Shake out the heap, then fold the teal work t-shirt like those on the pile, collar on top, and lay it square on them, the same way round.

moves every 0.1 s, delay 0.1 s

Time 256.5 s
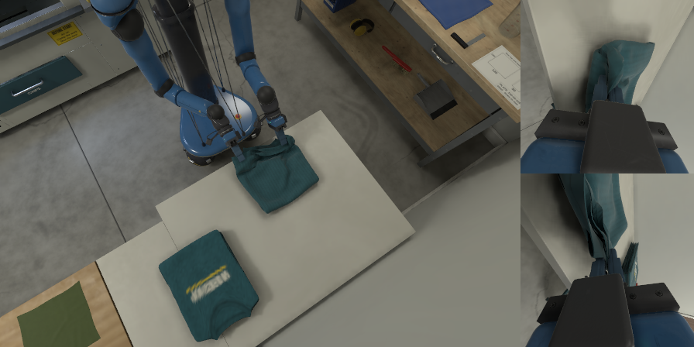C573 R482793357548539421520408467009e390789447 L527796379535569437533427440007e484787486

R504468493504500502500 L502467497496500498500
R504467493503500502500 L502466497496499498500
R504467493502500502500 L502466497496499498500
R504467493 L502465496497500498500
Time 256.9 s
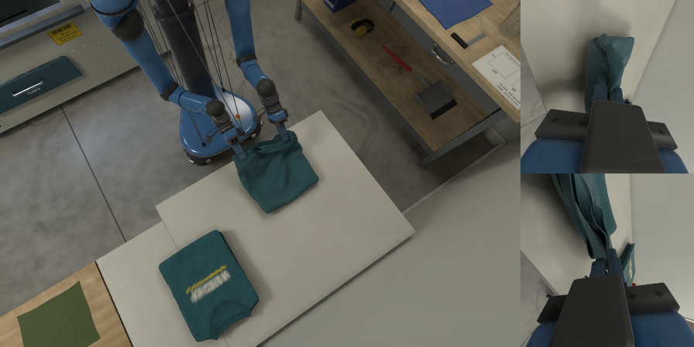C573 R483781355547544423522410463009e397788442 L528783378537564433532424444007e485786483

R504466493501500501500 L503466496498500498500
R504466493 L503466496497499498500
R503467494502500500500 L503465497497499498500
R502467495502500501500 L502465497497499498500
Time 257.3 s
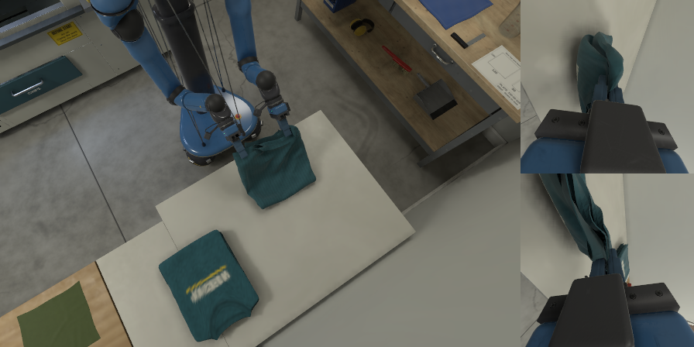C573 R485764351546546424524411461009e408785433 L529766376540560431530420448007e488783473

R502466496 L502465497497500498500
R502466497501500501500 L501464498497500498500
R501466499 L501465500497499499500
R499466501 L500465501497499499500
